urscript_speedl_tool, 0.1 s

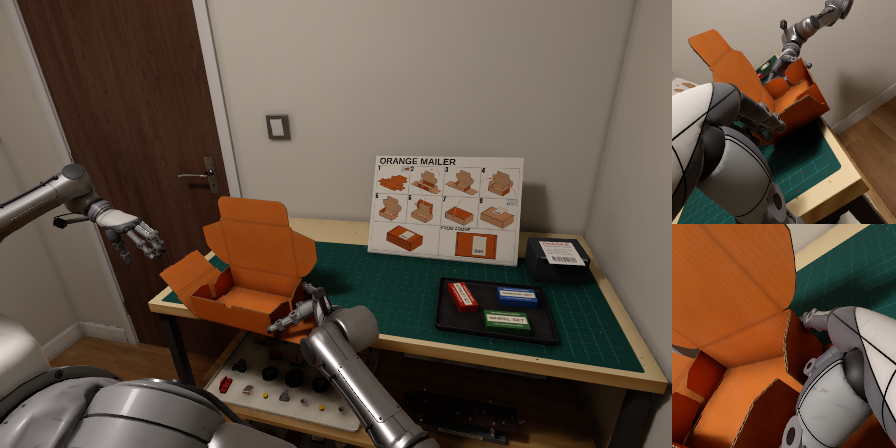R -160 536 729, -92 31 24, 29 10 95, 97, tips 8 -18 130, 27 146 115, 6 43 69, -10 38 110. L -561 465 897, 29 95 -10, -90 31 31, 101, tips 9 6 134, 25 -112 135, 6 -111 135, -11 -111 132. Base. Camera 1419, -3 41 91, 100 7 0

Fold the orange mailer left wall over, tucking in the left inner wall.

speedl(in_tool([0.000, 0.000, 0.000, 0.00, 0.00, 0.00]), a=5) # right
rq_move(54) # right
set_thumb([0.000, 0.000, 0.000]) # right
set_index([0.000, 0.000, 0.000]) # right
set_middle([0.000, 0.000, 0.000]) # right
set_ring([0.000, 0.000, 0.000]) # right
speedl(in_tool([-0.001, -0.018, 0.022, 0.00, 0.00, 0.00]), a=5) # left
rq_move(0) # left
set_thumb([0.001, -0.018, 0.002]) # left
set_index([0.001, 0.018, 0.004]) # left
set_middle([0.000, 0.025, 0.000]) # left
set_ring([0.000, 0.024, 0.000]) # left
set_base([0.000, 0.000, 0.00])
